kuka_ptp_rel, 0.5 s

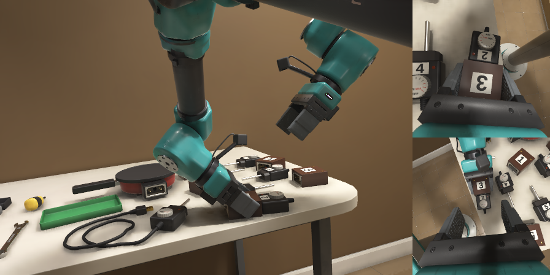R joints -3 20 124 63 15 69, 501 -155 174, 44 54 -72, 77 -63 0, 72. L joints -18 61 84 28 60 54, 568 -69 23, -46 -55 -69, -77 64 0, 65. Camera 152 397 267, 74 -66 -15, -67 -74 -10

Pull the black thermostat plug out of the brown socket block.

L: PTP_REL {A1 -1.54, A2 -4.58, A3 0.55, A4 -0.21, A5 3.11, A6 3.08}
L: GRIP(53.0)
